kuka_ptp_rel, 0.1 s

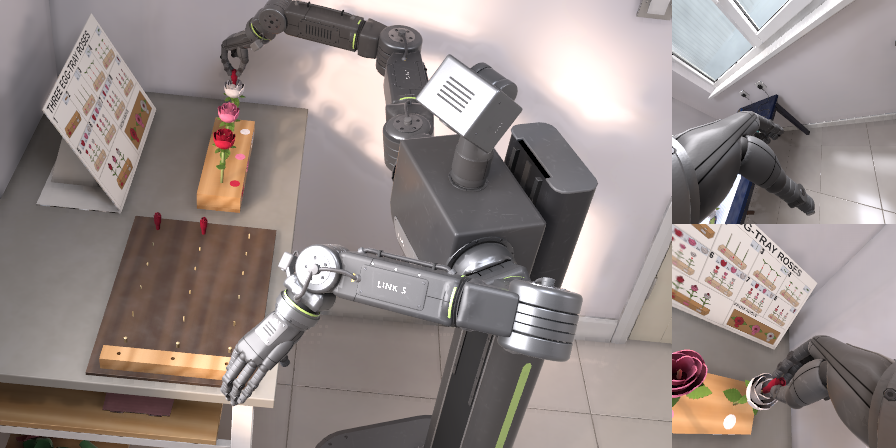R joints 79 111 -80 77 88 -54 10, 293 -752 218, 0 0 -100, 74 -67 0, 7, tips 12 28 104, 20 47 106, 4 49 105, -8 36 47, -18 35 43. L joints -18 131 32 118 93 -65 74, 483 272 353, 0 0 -100, -94 -34 0, 81, tips 13 10 103, 18 -89 104, 3 -90 105, -11 -90 102, -24 -88 86. Torso joints 689. Base. Camera 726 1116 1402, -28 -71 -65, -95 29 10

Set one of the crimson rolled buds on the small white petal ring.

R: PTP_REL {A1 -0.04, A2 -0.03, A3 -0.74, A4 0.02, A5 0.13, A6 0.76, A7 0.09}
R: GRIP(0.0)
